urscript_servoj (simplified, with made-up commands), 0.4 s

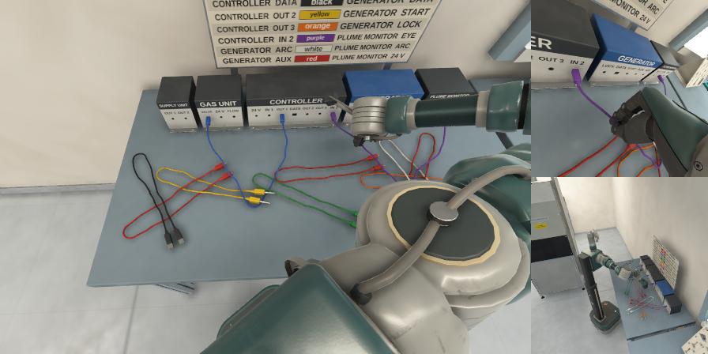R joints 71 103 -108 120 -147 69 -60, 292 -528 870, 1 0 -100, 19 -98 1, 0, tips 15 41 125, 24 50 126, 7 49 126, -10 40 65, -21 39 59. Torso joints 736. Base. Head -37 60. Camera 104 -46 1440, 39 -30 -87, -61 -79 0
servoj([1.2341, 1.7984, -1.8929, 2.0920, -2.5610, 1.1999, -1.0475])
rq_move(255)
set_thumb([0.015, 0.041, 0.125])
set_index([0.024, 0.050, 0.126])
set_middle([0.007, 0.049, 0.126])
set_ring([-0.010, 0.040, 0.065])
set_little([-0.021, 0.039, 0.059])
set_torso([0.736])
set_base([0.000, 0.000, 0.0000])
set_head([-0.6533, 1.0520])

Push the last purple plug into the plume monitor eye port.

servoj([1.2431, 1.9209, -1.9239, 1.9972, -2.5677, 0.9886, -1.2280])
set_thumb([0.016, 0.048, 0.123])
set_index([0.022, 0.045, 0.124])
set_middle([0.006, 0.044, 0.124])
set_ring([-0.010, 0.040, 0.061])
set_little([-0.021, 0.039, 0.055])
set_torso([0.738])
set_base([0.000, 0.000, 0.0005])
set_head([-0.6515, 1.0514])
